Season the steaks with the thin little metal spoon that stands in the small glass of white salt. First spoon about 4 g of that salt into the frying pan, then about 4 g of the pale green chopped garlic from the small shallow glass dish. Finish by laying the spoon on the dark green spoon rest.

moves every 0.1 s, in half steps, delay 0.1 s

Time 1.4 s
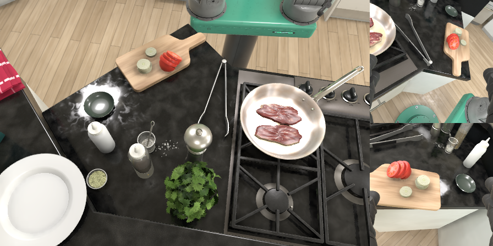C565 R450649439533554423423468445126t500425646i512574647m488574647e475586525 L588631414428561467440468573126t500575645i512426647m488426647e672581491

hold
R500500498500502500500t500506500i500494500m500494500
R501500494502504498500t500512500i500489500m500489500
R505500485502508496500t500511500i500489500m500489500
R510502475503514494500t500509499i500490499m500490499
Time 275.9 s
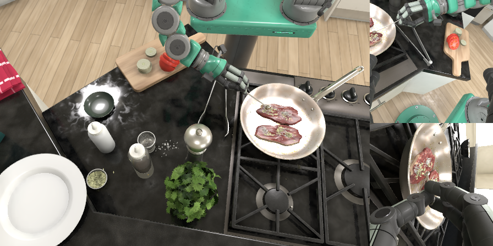C565 R547677362585540465535409479000t500495644i512500645m488503646e513604424 L588631414428560467440468573126t500575645i512426647m488426647e672581491

R480488500494500501500
R468482499502508496500
R455476496511514491500
R445474493517520488500
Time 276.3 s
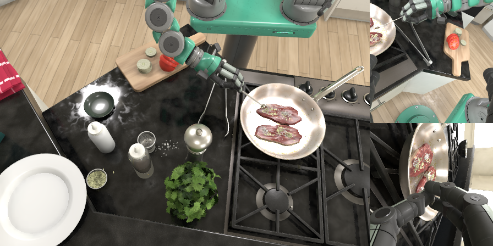C565 R539672361584538461531408476000t500495644i512500645m488503646e508602426 L588631414428560467440467573126t500575645i512426647m488426647e672581491

R433474492525528484500
R427474493530532481500
R421476492534538479500e461486528
R415480490538544474500e465486530
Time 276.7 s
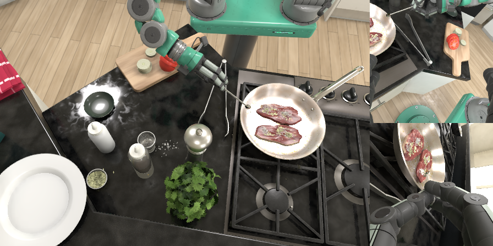C565 R523667359578537449508414450000t500495644i512500645m488503646e498599431 L588631414428560467440467573126t500575645i512426647m488426647e672581491

R410484489543548470500e463488532
R408488489545552467500e463486532
R406490487545556463500e467486533
R406492487544560460500e471488533
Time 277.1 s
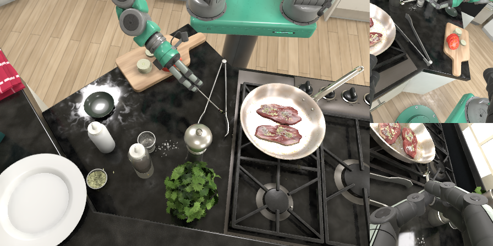C565 R505664357566537435470434431000t500495644i512500645m488503646e490596438 L588631414428560467440467573126t500575645i512426647m488426647e672581491

R406496485544564454500e477490532
R408498485542566452500e483490530
R412502482539568450500e489490527
R416502482535570446500e494490525
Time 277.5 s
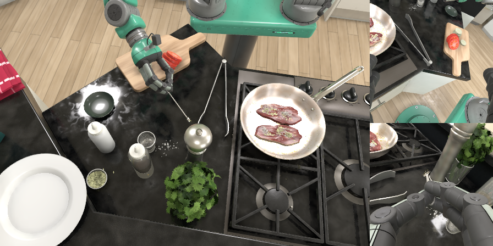C565 R482664353543540419417481447000t500495644i512500645m488503646e485594444 L588631414428560467440467573126t500575645i512426647m488426647e672581491

R424504479531572445500e500492522
R427506477527574443500e506492518
R439510476521574446500e510494515
R447510473515576446500e511496513
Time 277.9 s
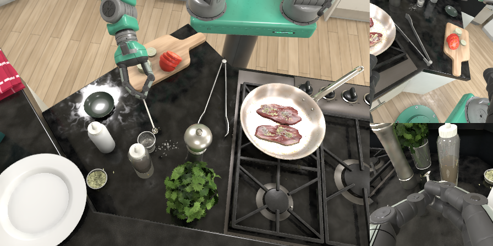C565 R466666348515543411404526497000t500495644i512500645m488503646e484594447 L588631414428560467440468573126t500575645i512426647m488426647e672581491

R459512470511576449500e513498507
R469518467509576453500e533500485
R482520464508572457500e568498453
R490518459506568463500e597500428
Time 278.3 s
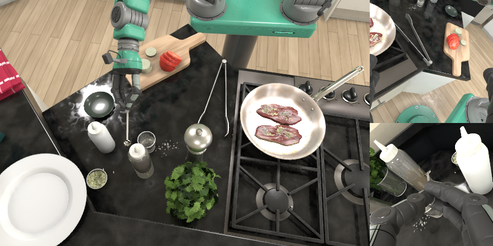C565 R459671341484549414430555545000t500495644i512500645m488503646e489594444 L588631414428561467439468573126t500575645i512426647m488426647e672581491

R494516454505568469500
R499516450505566471500
R505518445508562475500
R507518443508556477500e568522415
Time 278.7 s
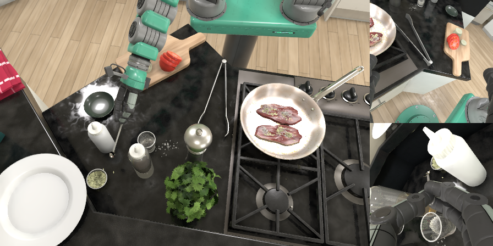C565 R457674332462558428465563569000t500495644i512500645m488503646e509596426 L588631414428561467439468573126t500575645i512426647m488426647e672581491

R505520447508550483500e535522422
R497516452509542489500e507522431
R492512457509532493500
R491510465510522497500
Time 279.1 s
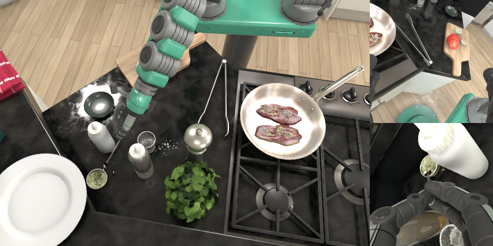C565 R455679322448568448497559581000t500495644i512500645m488503646e510600412 L588631414428560467439468573126t500575645i512426647m488426647e672581491

R494510478508512499500
hold
R500502498
R500500500500500502500
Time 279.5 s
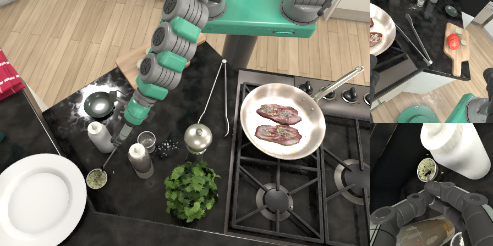C565 R454680320447569451500557582000t500495644i512500645m488503646e510602407 L588631414428561467440468573126t500575645i512426647m488426647e672581491

hold
R499506492500506496500
R496514482497512490500
R492518479499510492500
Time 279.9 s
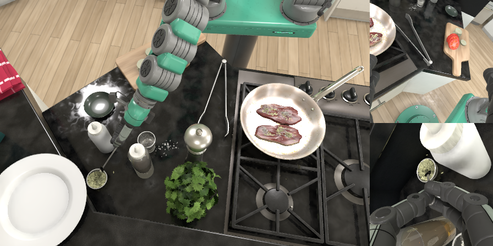C565 R454682318447571454507558581000t500495644i512500645m488503646e509604405 L588631414428561467440468573126t500575645i512426647m488426647e672581491

R488518481504502496500
R487522485504498500500
R489524489502496504500
R493522491499494508500
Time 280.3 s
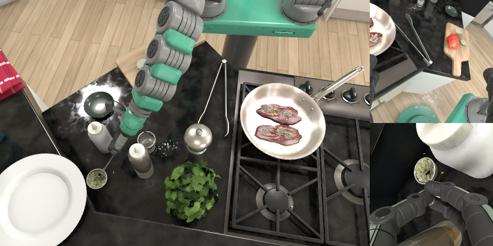C565 R451686315447572455506556583000t500495644i512500645m488503646e506608401 L588631414428561467440468573126t500575645i512426647m488426647e672581491

R493518495495494513500
R496518498494492517500
R500520500496490520500
R500518500500488522500
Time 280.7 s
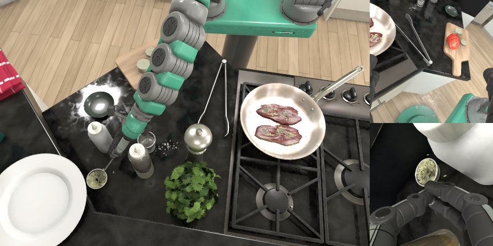C565 R451690314441563449492558581000t500495644i512500645m488503646e511613400 L588631414428561467439468573126t500575645i512426647m488426647e672581491

R500514498502486524500
R500510502502486520500
R500508504502490516500
R502502502497494512500
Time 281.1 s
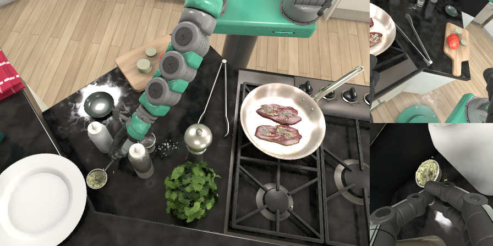C565 R451692314438556445478555580000t500495644i512500645m488503646e518619400 L588631414428561467440468573126t500575645i512426647m488426647e672581491

R504498504495496509500
R503494506493498507500
R505490506493498507500
R507490505495498507500
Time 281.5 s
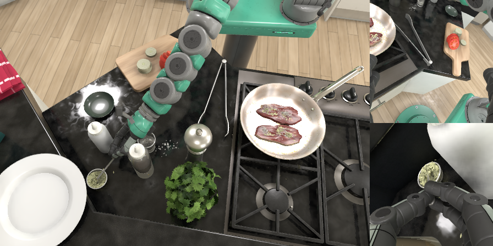C565 R451691315436549441473557577000t500495644i512500645m488503646e525624402 L588631414428561467440468573126t500575645i512426647m488426647e672581491

R507490507495498507500
R509488511495498507500
R510484517495496507500
R514478523499490508500
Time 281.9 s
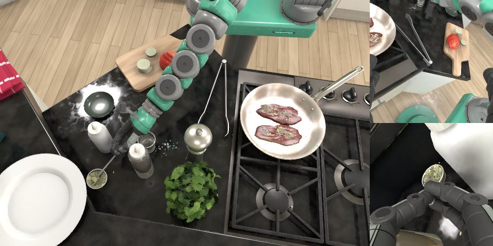C565 R453687318435543437468559574000t500495644i512500645m488503646e532627406 L588631414428561467440468573126t500575645i512426647m488426647e672581491

R515476529503486512500
R511480533505484510500
R513482531504482504500e523500532
R511482529502480502500e513486527
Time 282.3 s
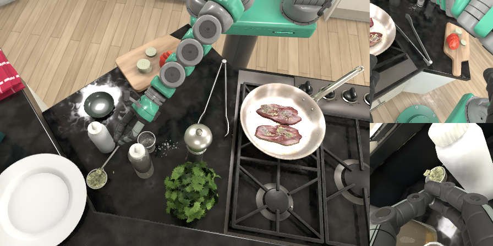C565 R456684324440541432457555571000t500495644i512500645m488503646e539630413 L588631414428561467440468573126t500575645i512426647m488426647e672581491

R507476531500478502500e503478526
R506470542500468502500e487462533
R508470558502458500500e460442542
R508468562504448500500e426420549
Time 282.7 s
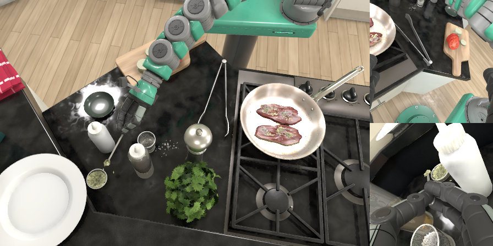C565 R458678333456541420440554560000t500495644i512500645m488503646e537622420 L588631414428560467440467573126t500575645i512426647m488426647e672581491

R514468559502442498500e406422549
R525472554500438498500
R533476551502438498500
R544480544502438498500e422478526
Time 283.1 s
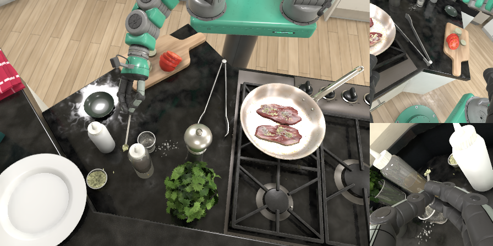C565 R464671344493541409421553530000t500495644i512500645m488503646e520611429 L588631414428560467440467573126t500575645i512426647m488426647e672581491

R558484537500438498500e425482517
R571490531498440496500e444496507
R585494526498444496500e456496502
R596498521498446496500e468492499
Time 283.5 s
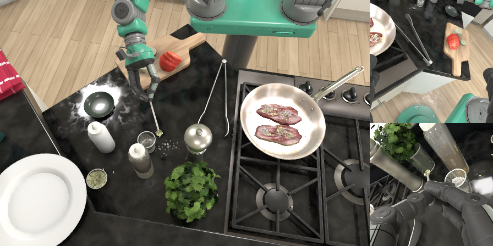C565 R480668351531540414416554495000t500495644i512500645m488503646e510609432 L588631414428561467440468573126t500575645i512426647m488426647e672581491

R602500516498448496500e474486497
R608502514500452498500e476476498
R614504511500456498500e482472498
R611508509500462498500e493480495
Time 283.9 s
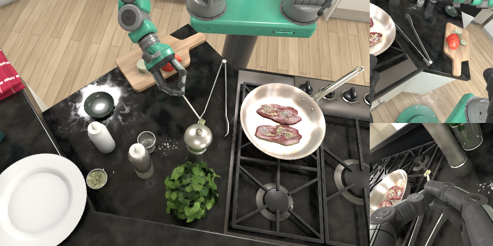C565 R504668354558538428423555467000t500495644i512500645m488503646e507604432 L588631414428561467440468573126t500575645i512426647m488426647e672581491

R611512509500464498500e503486490
R605514508502468500500
R599516506502472500500
R589520505502476502500
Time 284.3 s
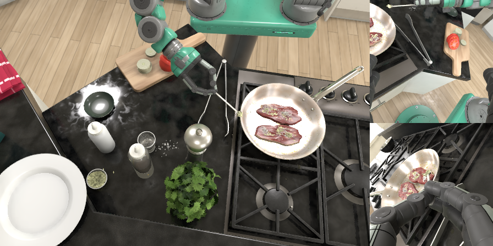C565 R527670356573538443433555450000t500495644i512500645m488503646e511603429 L588631414428561467439468573126t500575645i512426647m488426647e672581491

R579522504502480502500e521502484
R563518504502484502500e513500489
R547514504500490502500
R524506502
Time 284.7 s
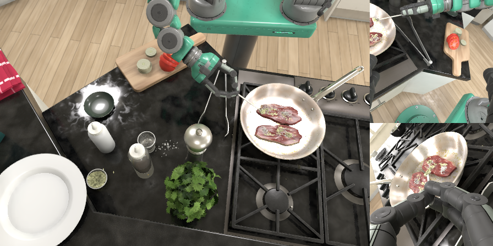C565 R541675357579540453438555443000t500495644i512500645m488503646e516604426 L588631414428561467439468573126t500575645i512426647m488426647e672581491

R508502501500498500500
hold
hold
hold
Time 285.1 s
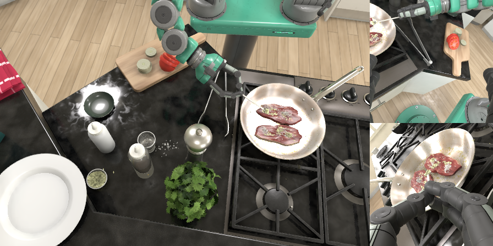C565 R543675358579540453439555443000t500495644i512500645m488503646e516604426 L588631414428561467440468573126t500575645i512426647m488426647e672581491

hold
hold
hold
hold
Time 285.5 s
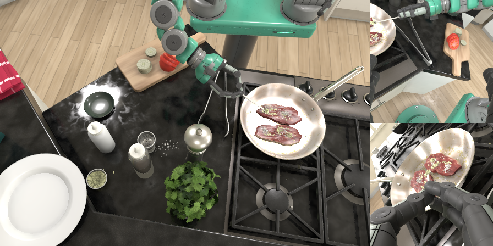C565 R542675358579540453439555443000t500495644i512500645m488503646e516604426 L588631414428561467440468573126t500575645i512426647m488426647e672581491

hold
hold
hold
hold
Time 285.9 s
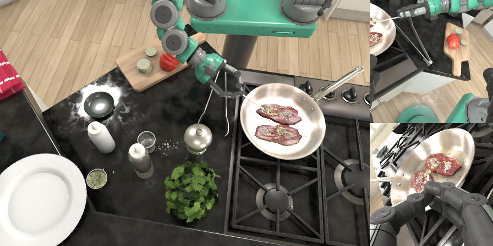C565 R542675358579540453439555443000t500495644i512500645m488503646e516604426 L588631414428561467440468573126t500575645i512426647m488426647e672581491

hold
hold
hold
hold
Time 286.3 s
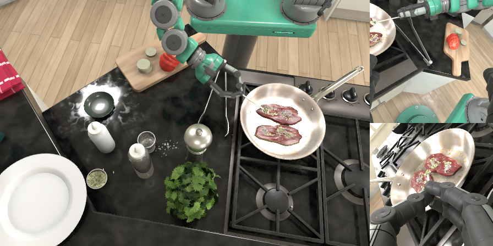C565 R542675358579540453439555443000t500495644i512500645m488503646e516604426 L588631414428561467440468573126t500575645i512426647m488426647e672581491

hold
hold
hold
hold
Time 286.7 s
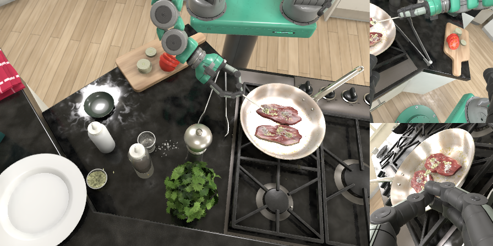C565 R542675358579540453439555443000t500495644i512500645m488503646e516604426 L588631414428561467440468573126t500575645i512426647m488426647e672581491

hold
hold
hold
hold
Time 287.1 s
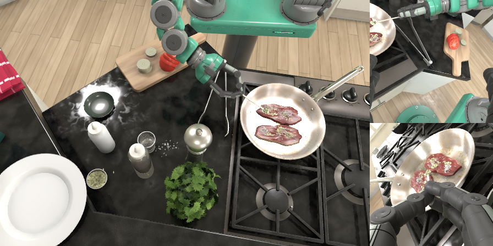C565 R542675358579540453439555443000t500495644i512500645m488503646e516604426 L588631414428561467440468573126t500575645i512426647m488426647e672581491

hold
hold
hold
hold
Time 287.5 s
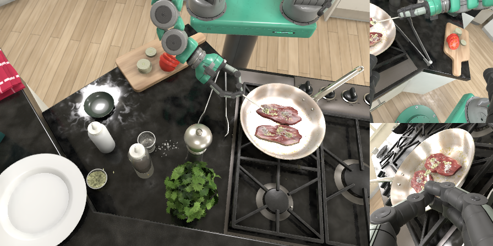C565 R542675358579540453439555443000t500495644i512500645m488503646e516604426 L588631414428561467440468573126t500575645i512426647m488426647e672581491

hold
R500502496483488512500
R499504494464476524500
R500504496447468531500
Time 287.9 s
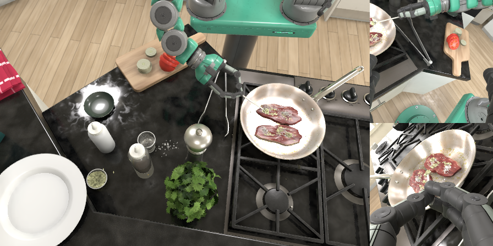C565 R542675357580541455441536428000t500495644i512500645m488503646e517605425 L588631414428561467440468573126t500575645i512426647m488426647e672581491

R500502498435464536500e495504494
R502500502425460539500e496502496
R503498506422456542500e492498499
R503500508418454542500e490496499
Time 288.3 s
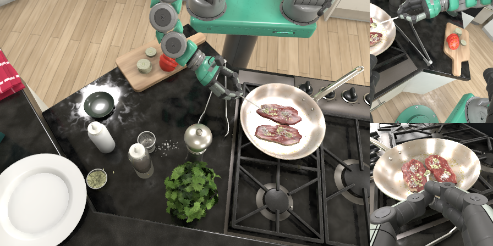C565 R543675358581541458465475410000t500495644i512500645m488503646e516605424 L588631414428561467440468573126t500575645i512426647m488426647e672581491

R503500508416454542500e494500499
R503502510416454540500e490498499
R501504510420454540500e488498499
R501504510425458537500e482494500
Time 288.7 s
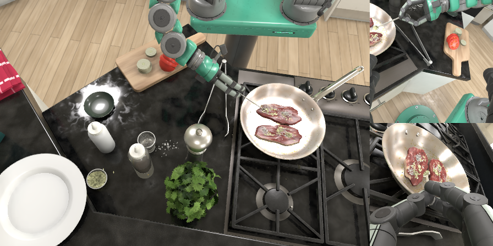C565 R543676360583540460503426432000t500495644i512500645m488503646e514605424 L588631414428561467440468573126t500575645i512426647m488426647e672581491

R501504510431462533500e486496499
R501504510442468526500
R501502506456474520500
R496500504469482515500
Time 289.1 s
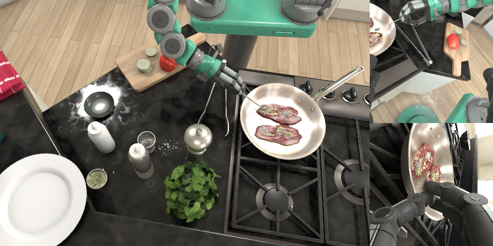C565 R544676361584540463532409473000t500495644i512500645m488503646e512604424 L588631414428561467440468573126t500575645i512426647m488426647e672581491

R492496503481490508500e486496501
R484488502488496503500e469488507
R474482503494500499500e465486511
R462476504500504496500
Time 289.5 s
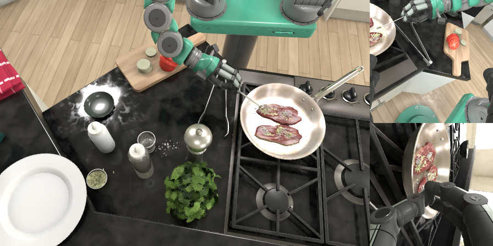C565 R539673362584539462536408484000t500495644i512500645m488503646e507602425 L588631414428560467440467573126t500575645i512426647m488426647e672581491

R454476504505508493500
R444476505511514491500
R436478506515518488500
R428482507519522488500
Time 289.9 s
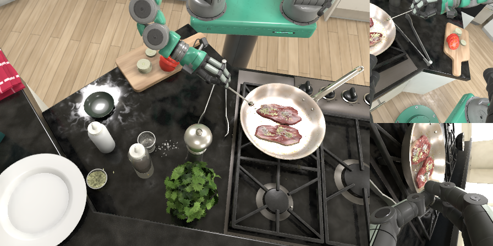C565 R527668363582537456527408473000t500495644i512500645m488503646e499600430 L588631414428560467440467573126t500575645i512426647m488426647e672581491

R423486510523524486500e456492526
R417490510527528483500e454494527
R411494513528532481500e453496531
R407500515530534479500
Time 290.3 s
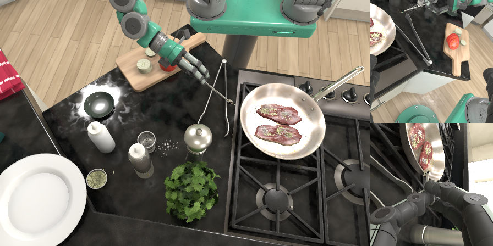C565 R508666366576536446507413451000t500495644i512500645m488503646e488598436 L588631414428560467440467573126t500575645i512426647m488426647e672581491

R405504515532536479500
R405506517534540475500
R405506519533542473500e458498538
R402510522533544471500e460502538
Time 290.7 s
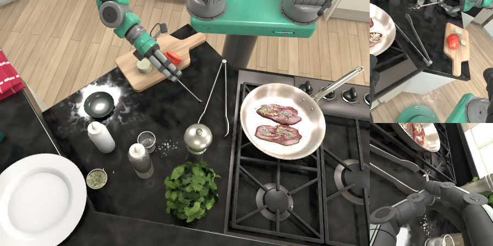C565 R490667369567537436478427435000t500495644i512500645m488503646e477598444 L588631414428560467440467573126t500575645i512426647m488426647e672581491

R402514522533546469500e460502538
R404516521533548465500e460504538
R404516523531548463500e462506538
R406518523529548463500
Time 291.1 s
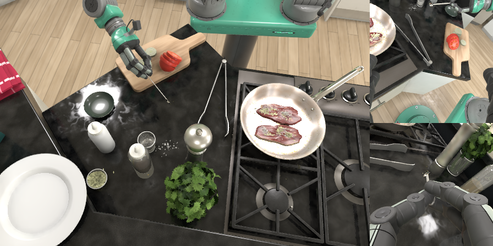C565 R466671374551538423435458436000t500495644i512500645m488503646e468599452 L588631414428560467440467573126t500575645i512426647m488426647e672581491

R410522523527546463500
R414524522523546464500
R418522522521546464500
R422524522519544464500e474510527
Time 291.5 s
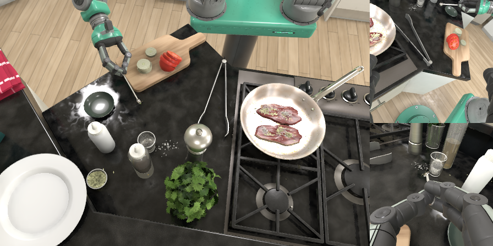C565 R447676379535540415410489458000t500495644i512500645m488503646e460601460 L588631414428560467440467573126t500575645i512426647m488426647e672581491

R426522521517540464500e476512522
R432524521515538466500e478512520
R439524518511536471500
R449522515510532475500
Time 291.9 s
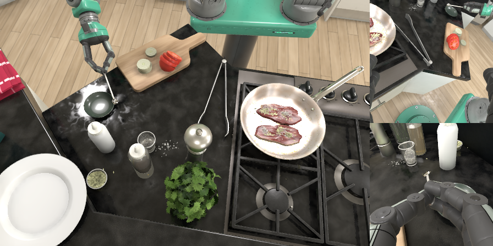C565 R432682383521541411403515484000t500495644i512500645m488503646e454604464 L588631414428560467440467573126t500575645i512426647m488426647e672581491

R455518512508528477500
R465514509504522482500
R475510508503516488500
R486506505503508494500
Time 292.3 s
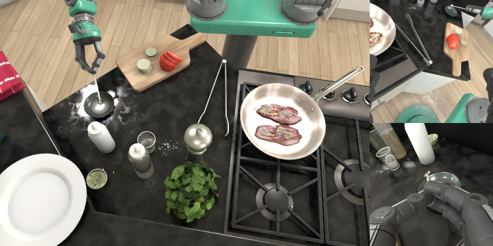C565 R425685385513542410404528499000t500495644i512500645m488503646e451606468 L588631414428560467440468573126t500575645i512426647m488426647e672581491

R496500500502504498500
hold
R500500500
hold
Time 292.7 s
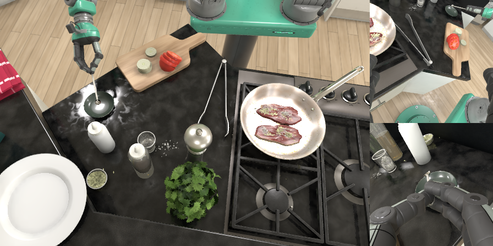C565 R425685385513542410404529500000t500495644i512500645m488503646e451606468 L588631414428561467440468573126t500575645i512426647m488426647e672581491

hold
R500510500496500500500
R500522498492500499500
R500534498490500497500e466540505
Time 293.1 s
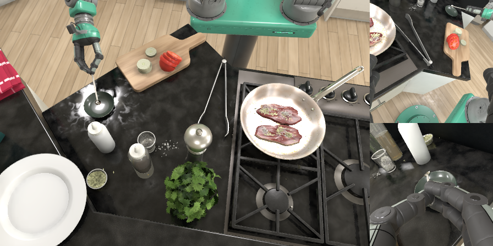C565 R425687385513540409404529499000t500495644i512500645m488503646e448608469 L588631414428560467440468573126t500575645i512426647m488426647e672581491

R498544498486500497500e461550508
R498546500486500497500
R500542500486500497500
R500530502488500497500
